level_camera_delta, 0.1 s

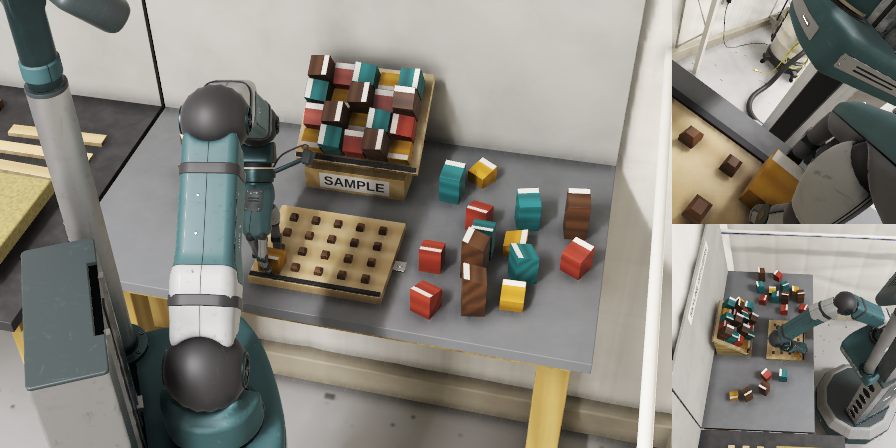R -168 1231 1306, 14 99 -3, -26 1 -97, 22, tips 17 22 124, 14 72 125, 6 46 63. Base. Camera 1270, -3 66 75, 100 4 0

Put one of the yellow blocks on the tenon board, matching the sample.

R500489500500500500506t500495500i500504500m500500500
